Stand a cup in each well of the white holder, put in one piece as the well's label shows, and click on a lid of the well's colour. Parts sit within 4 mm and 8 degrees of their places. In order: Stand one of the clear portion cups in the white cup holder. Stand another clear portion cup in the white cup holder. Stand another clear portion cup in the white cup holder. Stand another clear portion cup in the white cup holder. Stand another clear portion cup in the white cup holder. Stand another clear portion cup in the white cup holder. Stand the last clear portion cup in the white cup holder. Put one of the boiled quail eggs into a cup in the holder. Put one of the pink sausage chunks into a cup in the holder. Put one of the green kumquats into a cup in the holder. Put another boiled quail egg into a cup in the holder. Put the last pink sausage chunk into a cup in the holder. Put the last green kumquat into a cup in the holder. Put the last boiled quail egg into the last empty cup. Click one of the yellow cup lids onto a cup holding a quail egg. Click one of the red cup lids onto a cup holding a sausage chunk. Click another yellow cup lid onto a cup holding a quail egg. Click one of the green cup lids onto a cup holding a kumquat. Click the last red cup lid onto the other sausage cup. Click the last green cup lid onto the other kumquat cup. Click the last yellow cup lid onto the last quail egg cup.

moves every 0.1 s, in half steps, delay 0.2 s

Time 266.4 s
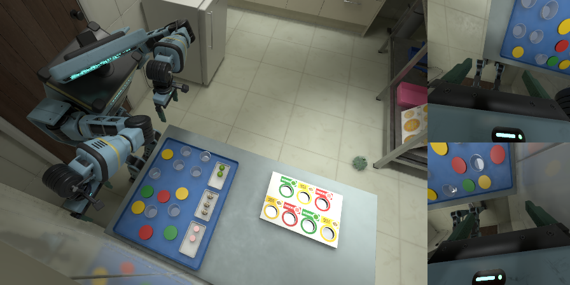C559 R399692303500600500468500405110e428672366 L450691405500600500468500405110e462650479

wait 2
B500503499
B499506499
B499508498
B499510498
B499513497
B499516497
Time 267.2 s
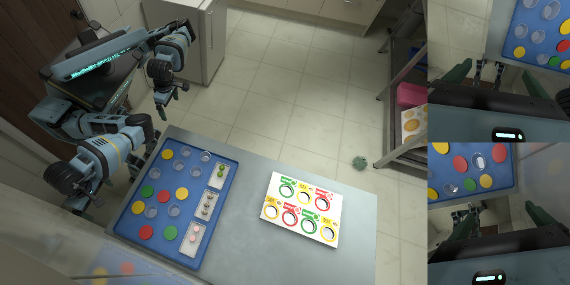C559 R398692306500600500467500406110e428672368 L450691407500600500467500406110e462650481

B498519496
B498521495
B498522495
B498524495
B498527494
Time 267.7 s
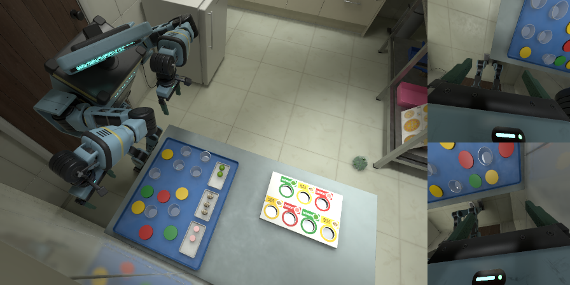C559 R399692315500600500466500406110e430672376 L452691415500600501466500406110e465650488

B497529493
B497531493
B497532493
B497533493
B497535493
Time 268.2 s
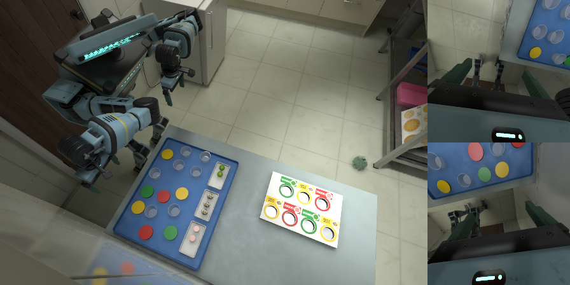C559 R399692329500600500464500407110e432672389 L455691428500600501463500407110e470650500

B497537492
B497537492
B497538492
B496539491
B496539491
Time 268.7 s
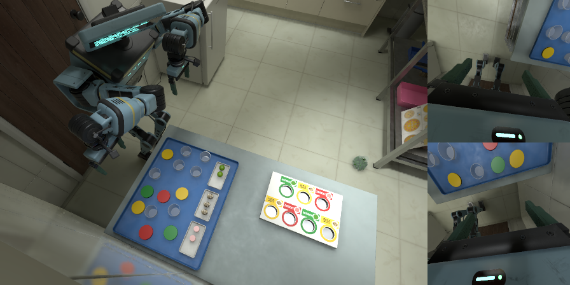C559 R401692346500600500461500408110e435672405 L460691444500600501461500408110e476650515

B497539491
B497539492
B496540492
B496539491
B497539491
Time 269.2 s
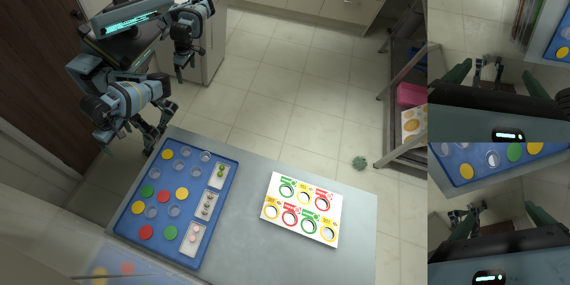C559 R404692366500600500458500409110e439672423 L465691461500600501458500409110e484650532

B497538492
B497538492
B497537492
B497535492
B497534492
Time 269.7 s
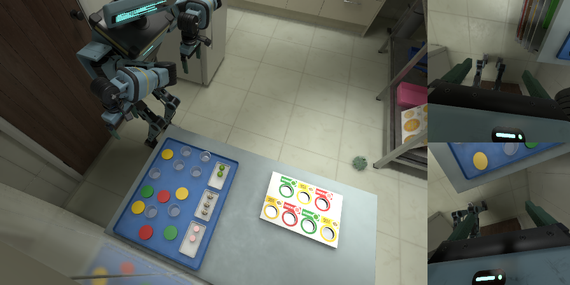C559 R406692385500600500455500411110e444672441 L471691478500600501455500411110e492650548

B497533493
B497531493
B497529494
B497527494
B498526494
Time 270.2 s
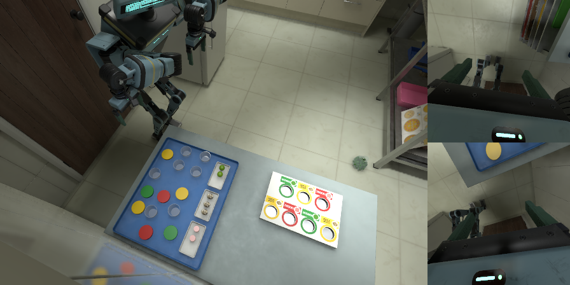C559 R409692401500600500452500412110e448672457 L477691493500600500452500412110e500650562

B498524495
B498521496
B498519496
B499517496
B499514497
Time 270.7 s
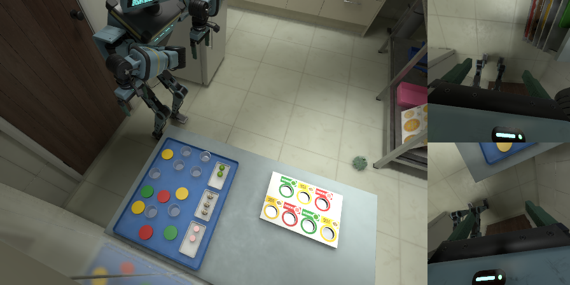C559 R412692412500600500451500413110e452672468 L481691503500600500451500413110e506650573

B499511497
B499509498
B499506499
B499504499
hold
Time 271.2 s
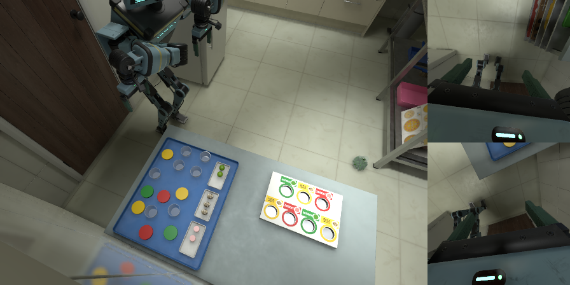C559 R413692418500600500450500413110e454672474 L483691508500600501450500414110e509650578

hold
hold
hold
R499500498
R496502498498500501500
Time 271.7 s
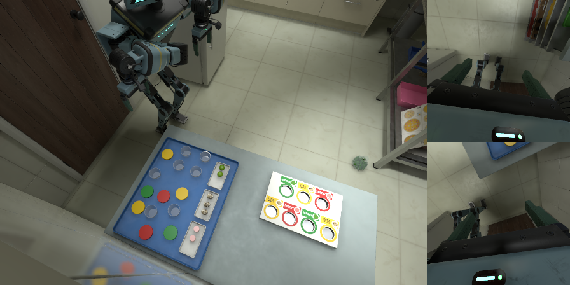C559 R413692419500600500450500414110e454672475 L483691508500600501450500414110e509650579

R492504493
R490506490498498504500e496514485
R484508487497498505500e495516484
R480508485497500505500e494522479
R475508482494498505500e492522478
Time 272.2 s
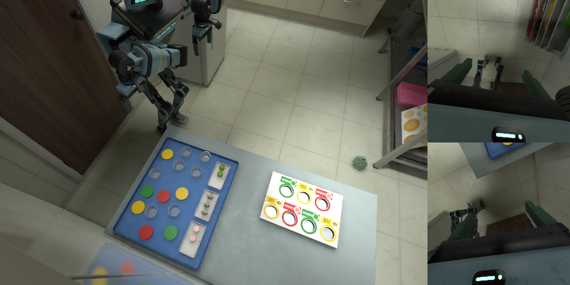C559 R411694417498600499451498413110e454674473 L483691508500600501450500414110e509650579

R471514480495498507500e492526478
R467510478495498509500e490526475
R460512476492496512500e487536472
R456512474493496513500e485540468
R453510474491496515500e481540467
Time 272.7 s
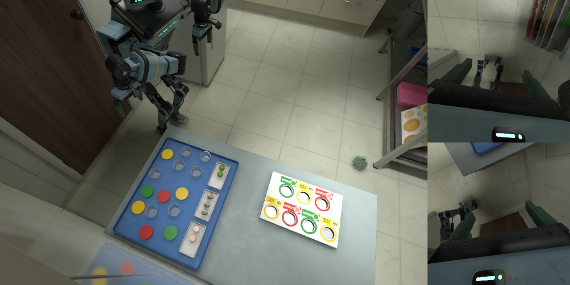C559 R403696412491599493452490413110e452680467 L483691508500600501450500414110e509650579

R449510472491494518500e477546465
R443506471491494520500e473548463
R438502470490492523500e467550462
R436498472492490525500e466554463
R433494471491490527500e460554463
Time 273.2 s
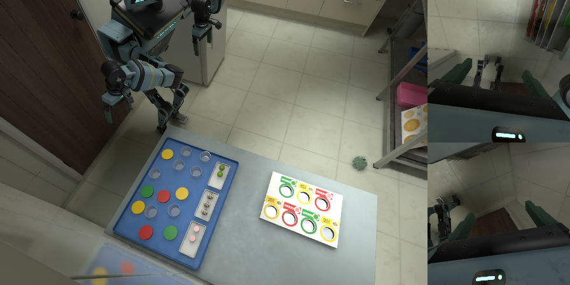C559 R389698404476596484460475412110e446692458 L483691508500600501450500414110e509650579

R431488471491490530500e452558462
R429480472492488535500e446558464
R430474474493486539500e438560465
R433466477495484542500e435558467
R436458477498484545500e429554469
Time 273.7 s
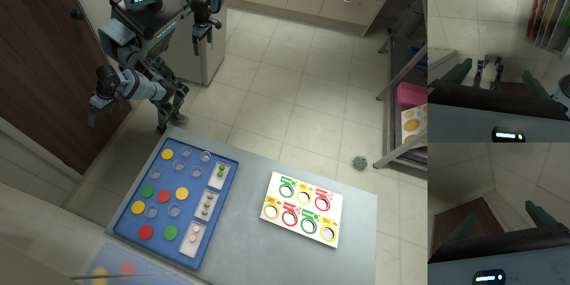C559 R370695396451583473479459411110e434707447 L483691508500600500450500414110e509650579

R440450479500484548500e423552472
R448442483501482553500e418550474
R459436484504482556500e413546478
R469432487509484559500e408538481
R480430488513488561500e405532484
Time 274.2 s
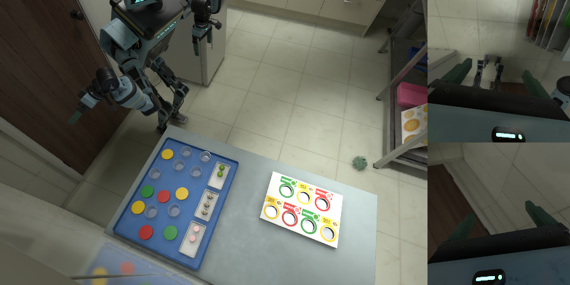C559 R354681391424554463514458410110e414722439 L483691508500600501450500414110e509650579

R495430491516490564500e402526486
R509430492520492566500e400518490
R522432495522496569500e401510492
R535438495525498572500e402502496
R549444494526500574500e403494498
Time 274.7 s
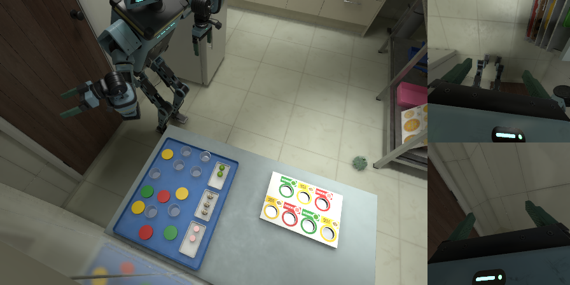C559 R352662388409508459540490409110e388729434 L483691508500600500450500414110e509650579

R563448493527504578500e408484497
R581458489529506584500e412478499
R598466485531508590500e418468499
R617478480535510598500e423462500
R636498475535514608500e432458501
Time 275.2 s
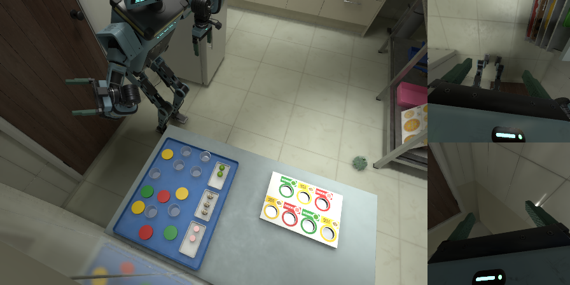C559 R370648386423452457524541412110e362727433 L483691508500600501450500414110e509650579

R654522471534516616500e437454502
R664548471530514620500e444450501
R661574474524510619500e454458503
R645594476518504611500e465468505
R619600479515496596500e469474507
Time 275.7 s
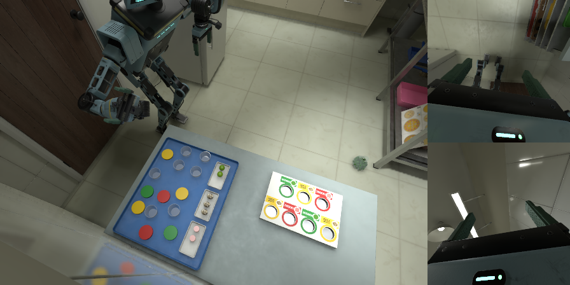C559 R411653379491419443453554430110e344715433 L483691508500600501450500414110e509650579

R592598480514490578500e473484508
R569588483514482563500e478492510
R549578484519478549500e477498513
R530568483523476538500e477504516
R514560486524476530500e475506517
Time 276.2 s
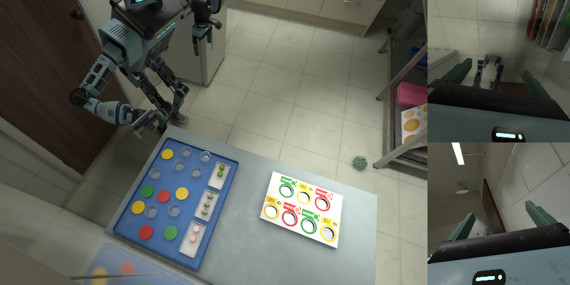C559 R438679374552444436430515430110e337709435 L483691508500600501450500414110e509650579

R503552488524476524500e477508519
R492544491525476518500
R485540497527476517500
R480538501527478517500
R473532504525478516500
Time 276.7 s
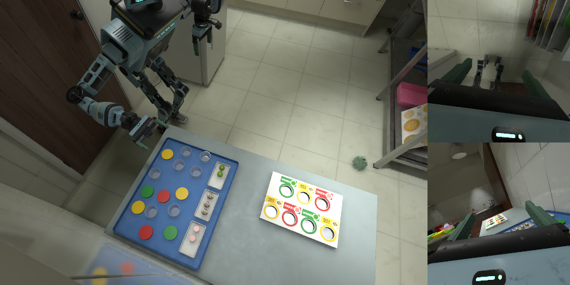C559 R440694371577474442444516419110e330711440 L483691508500600501450500414110e509650579

R469528509524478514500
R463526514521478514500
R458524518521478514500
R455520521521478514500
R452518523520480515500e473486521
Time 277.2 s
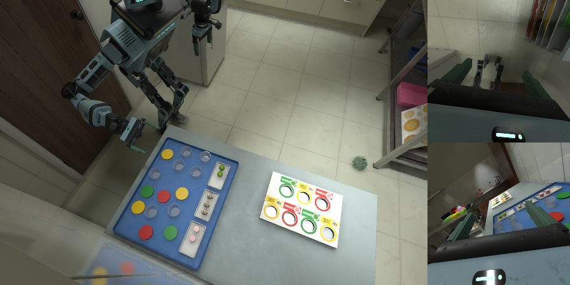C559 R431703373590498456458529414110e323710446 L483691508500600501450500414110e509650579

R445520524519482518500
R439522523521484519500
R433526523521486519500
R429532521520490522500
R421536517520494528500
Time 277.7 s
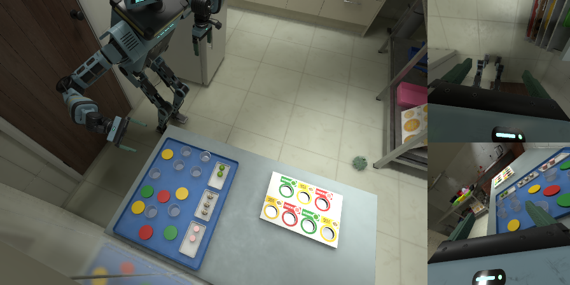C559 R418708379594518472467539414110e315708452 L483691508500600501450500414110e509650579

R414540515519496531500
R405544512522502534500
R398546510523506535500
R391546511524510537500
R385542510524514540500e480476526
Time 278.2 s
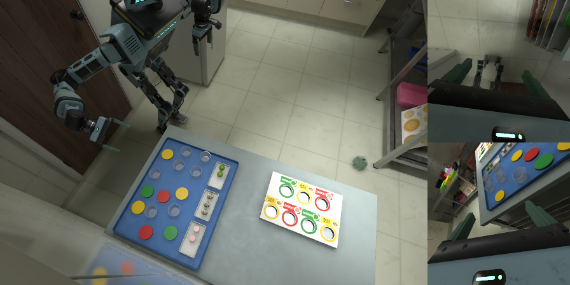C559 R392719384585549483458546422110e308703460 L483691508500600501450500414110e509650579

R382538510523518541500e483478524
R381534511523520541500e485478523
R378528514524524540500e487474518
R380520517523526538500e486472521
R386512517520526538500e488474520
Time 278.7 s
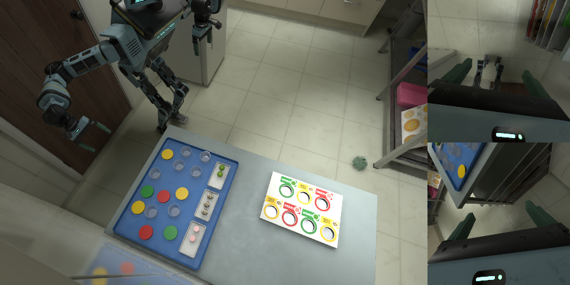C559 R361729387559579486431542441110e303696467 L483691508500600501450500414110e509650579

R393504519518526535500e489472519
R398498520516526533500e491472518
R405494522515524532500e493478516
R416490524514522527500e494482515
R425488522512522524500e496480508
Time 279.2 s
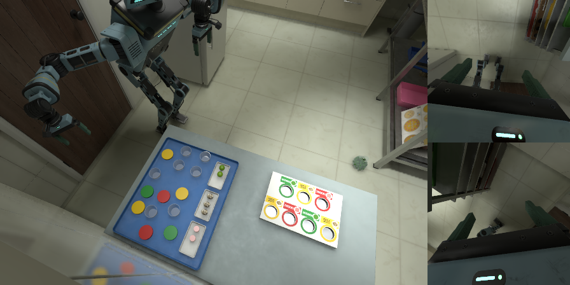C559 R333731392531595490410526465110e299689472 L483691508500600501450500414110e509650579

R435488521510520522500e496480511
R445484518508516519500e496484511
R454486516507514515500e498488504
R463488514504512512500e498490507
R473490511503510510500e498492507
